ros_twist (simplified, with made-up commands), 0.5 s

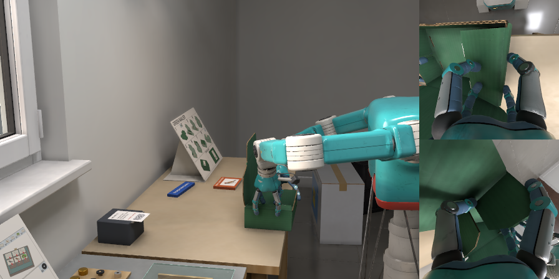R 448 -100 789, -1 71 -71, 1 71 71, 63, tips 0 -37 123, 76 0 119, 0 40 123, -93 0 110. L 459 104 830, -1 -29 -96, -69 70 -20, 61, tips 0 47 128, 28 0 122, 0 -27 122, -48 0 128. Base. Camera 280 1746 1410, 22 -95 -21, -98 -22 -1

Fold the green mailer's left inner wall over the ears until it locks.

right_twist: {linear: {x: 0.000, y: 0.000, z: 0.000}, angular: {x: 0.00, y: 0.00, z: 0.00}}
right_gripper: {position: 0.068}
right_thumb: {thumb_x: 0.000, thumb_y: 0.000, thumb_z: 0.000}
right_index: {index_x: 0.000, index_y: 0.000, index_z: 0.000}
right_middle: {middle_x: 0.000, middle_y: 0.000, middle_z: 0.000}
right_ring: {ring_x: 0.000, ring_y: 0.000, ring_z: 0.000}
left_twist: {linear: {x: 0.000, y: 0.008, z: -0.005}, angular: {x: 0.04, y: 0.01, z: 0.00}}
left_gripper: {position: 0.000}
left_thumb: {thumb_x: 0.000, thumb_y: -0.044, thumb_z: -0.020}
left_index: {index_x: -0.018, index_y: 0.000, index_z: 0.001}
left_middle: {middle_x: 0.000, middle_y: 0.019, middle_z: 0.002}
left_ring: {ring_x: 0.020, ring_y: 0.000, ring_z: -0.020}
cmd_vel: {linear: {x: 0.000, y: 0.000}, angular: {z: 0.000}}
